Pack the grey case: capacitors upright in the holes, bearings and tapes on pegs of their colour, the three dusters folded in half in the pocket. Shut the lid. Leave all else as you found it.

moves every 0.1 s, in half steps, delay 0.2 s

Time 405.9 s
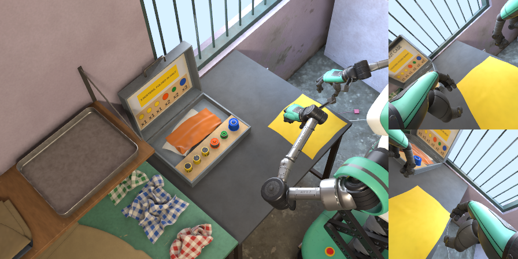C556 R606897560495600498421498561046t515516624i524577625m506577626r490540566l479539560e713841559 L568898522502600503559502420046t515484624i523423626m506423625r490460566l479461560e540870432

hold
hold
hold
hold
hold
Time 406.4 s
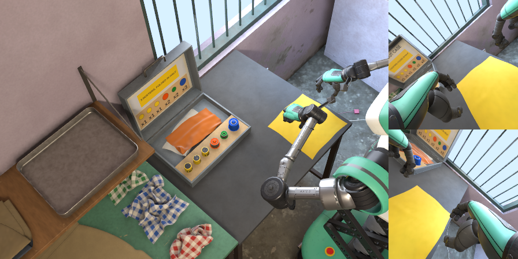C556 R605897559495600498421498561046t515516624i524577625m506577626r490540566l479539560e713841559 L568898522502600503560502420046t515484624i523423626m506423625r490460566l479461560e539870432

R501502504 E498503
L501502504 E486519
E465544
R500504503 E447567
E443572
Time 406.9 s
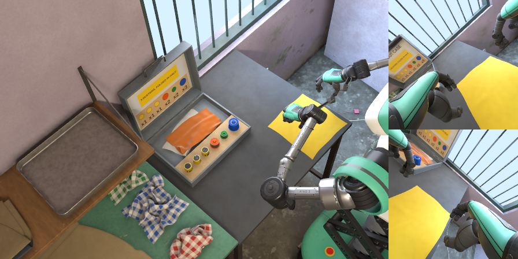C556 R605897559495600498421498561046t515516624i524577625m506577626r490540566l479539560e713841559 L568898522502600503560502420046t515484624i523423626m506423625r490460566l479461560e539870432

E457554
hold
hold
hold
hold
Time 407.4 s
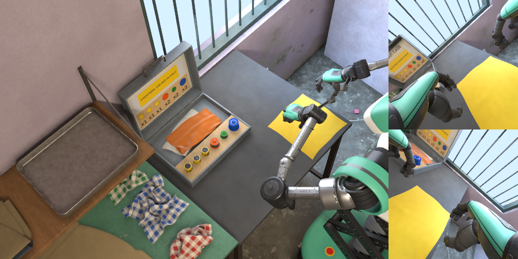C556 R605897559495600498421498561046t515516624i524577625m506577626r490540566l479539560e713841559 L568898522502600503560502420046t515484624i523423626m506423625r490460566l479461560e539870432

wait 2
R499514504 L499514504
R498526506 L500526507
R496534505 L500534507
R496538505 L500538507
R498540506 L499540509
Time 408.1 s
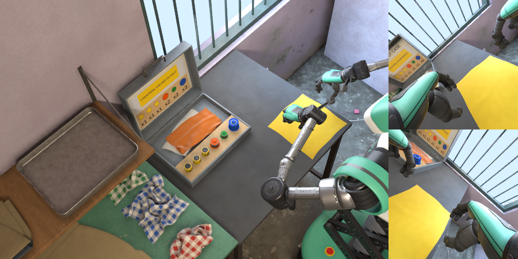C556 R605900560495600498421498561046t515516624i524577625m506577626r490540566l479539560e712843560 L567901522502600503560502420046t515484624i523423626m506423625r490460566l479461560e540872432

R498542506 L499542509
R499544504 L500544507
R498544503 L500546507
R498546503 L498546506
R499546504 L500546507498500499500
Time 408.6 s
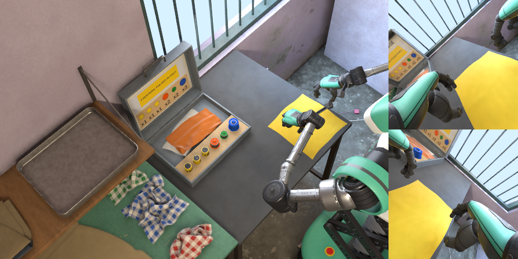C556 R604910560495600498421498561046t515516624i524577625m506577626r490540566l479539560e710846560 L567911524502600503560501420046t515484624i523423626m506423625r490460566l479461560e542876430

R499544504 L499546504e497504473
R499542504 L500544503e496502472
R500542503 L498540503
R500538503 L499538504
R500534503 L499534504
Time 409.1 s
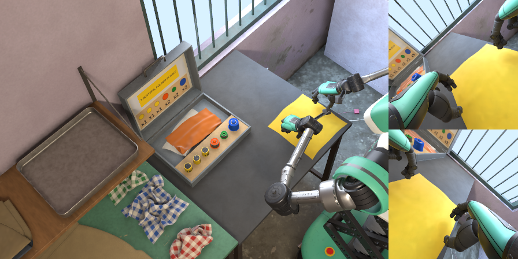C556 R604921561495600498421498561046t515516624i524577625m506577626r490540566l479539560e708850560 L567923524502600502559500420046t515484624i523423626m506423625r490460566l479461560e544878429

R500530503 L500530503
R500520503 L500520503
hold
hold
hold
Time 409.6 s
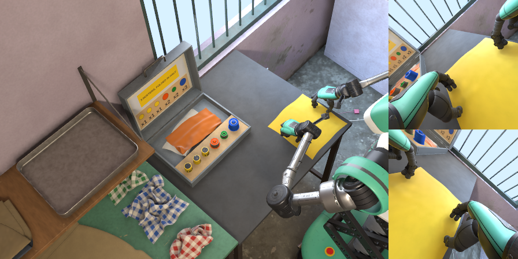C556 R604928561495600498421498561046t515516624i524577625m506577626r490540566l479539560e706852560 L567929524502600502560501420046t515484624i523423626m506423625r490460566l479461560e545880428

hold
hold
R501506506 L500506507
R500508507
hold
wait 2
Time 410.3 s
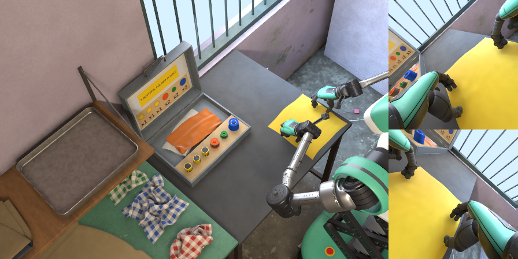C556 R604928561495600498421498561046t515516624i524577625m506577626r490540566l479539560e706852560 L567929524502600502560501420046t515484624i523423626m506423625r490460566l479461560e545880429

L499506504
R500508503 L499508504
R500510503 L500508503
R500510503 L500508503
R500508503 L500508503
R500510503 L499510504
R499502504 L500502503
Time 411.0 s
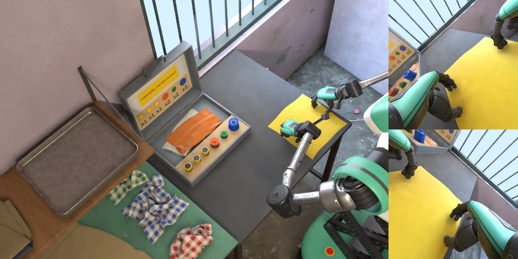C556 R604929561495600498421498561046t515516624i524577625m506577626r490540566l479539560e706852560 L567930524502600502560501420046t515484624i523423626m506423625r490460566l479461560e545881429

L500502503
R499504504
L499504504
hold
hold
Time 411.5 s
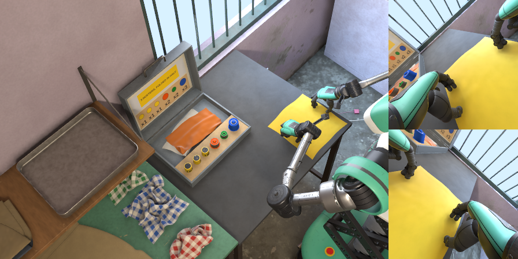C556 R604929561495600498421498561046t515516624i524577625m506577626r490540566l479539560e706852560 L567930524502600502560501420046t515484624i523423626m506423625r490460566l479461560e545881429

hold
R499508502 L499506504
R499510502 L499510504
R500512503 L500512503
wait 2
Lt501500501
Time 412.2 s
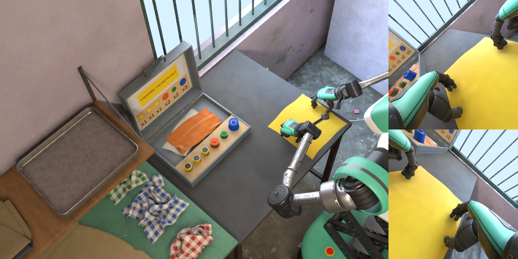C556 R604929561495600498421497561046t515516624i524577625m506577625r490540566l479539560e706852560 L567930524502600503560501420046t514484624i523423626m506423625r490460566l479461560e546881429

R500510503
Rt501500501m501501500
hold
L498510503
Lt502500500
hold
Rm499500500
L500510503
hold
R500512503498500499500 L499510504498498499500
R500512503497500498500t502500500
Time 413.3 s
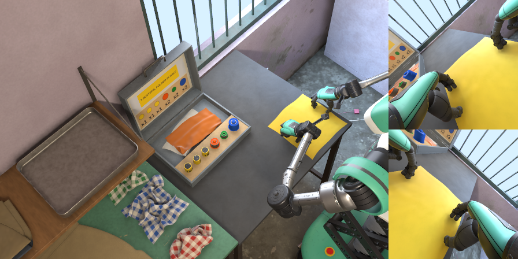C556 R604929561495600498421498561046t514516625i524577625m506578625r490540566l479539560e706852560 L567930524502600502559501420046t515484624i523423626m506423625r490460566l479461560e546881429

R499510504497500498500 L499512504497500498500
R500510503497500498500 Lm500499501
R500510503 L500510503t502499500
hold
Rt499500500m501499501
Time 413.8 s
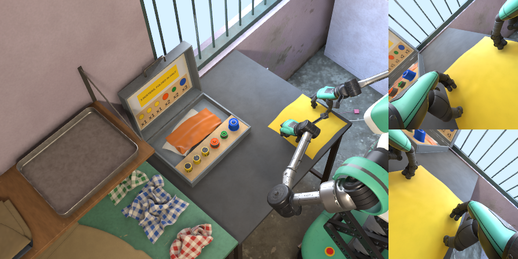C556 R604929561497600496421500561047t516516625i524577625m506578625r490540566l479539560e705852561 L567930525503600501560499420046t516484624i523423625m506423625r490460566l479461560e546881429

R500512503 Li501500500
Lm501498501
Rt499500499 L500512503
Lt500499500
Li499500500
Rm500501501 Lm500497501
Li499499500
Lt499499500
R502510501500500500500
hold
R502512501 L500510503m500497502
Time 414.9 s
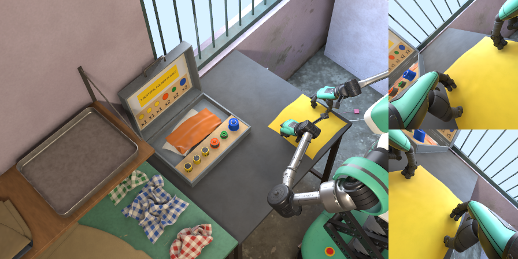C556 R604929561496600497421499561046t515516624i524577625m506577625r490540566l479539560e705853561 L567930525503600501560499420046t515484624i523423625m506423625r490460566l479461560e546881429

Rm500501501 Li501500500
Rt500500501
hold
Lm501496501
Rm500501501 Lt500501500
hold
L500512503
Rt500505500i500496500m500496500 Lt500495500i500505500m500503501
R500512503i500495500m500495500 Lm500505500
Rt500506500i500495500 Lt500495500i500505500
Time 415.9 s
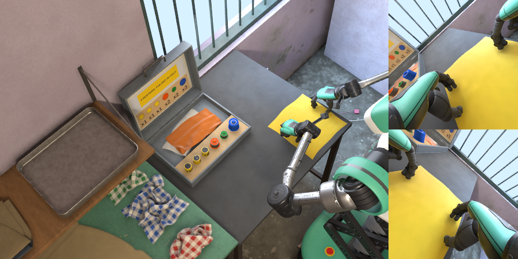C556 R604929561496600497421499561046t515517625i524577625m506577625r490540566l479539560e705853561 L567930525503600502560499420046t515483624i524423625m506423625r490460566l479461560e546881429

Ri500495500m500494500 Lt500495500i500505500m500506500
Rt500502499i500495500m500499499 Li500505500m500501500
R502510504i500495500 Lt500495500i500505500
R503510502i500495500 Lt500495500i500506500
Ri500495500m500500501 Lt500495500i500506500
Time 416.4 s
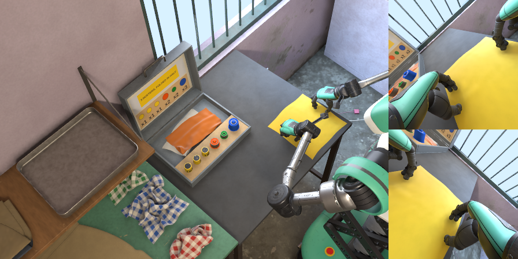C556 R604929561496600497421499561040t515518625i524569625m506576625r490540566l479539560e705853561 L567930525503600502560500420035t515477625i524431625m506425625r490460566l479461560e546881429

R500510503i500495500m500501500 Lt500494500i500506500m500501500
Ri500495500 Lt500493499i499506500
R500512503i500495500 L500510503t500492499i500506500m500501500
Ri500495500 Lt500497499i500506500
Ri500494500m500501501 Li500506500m500501500
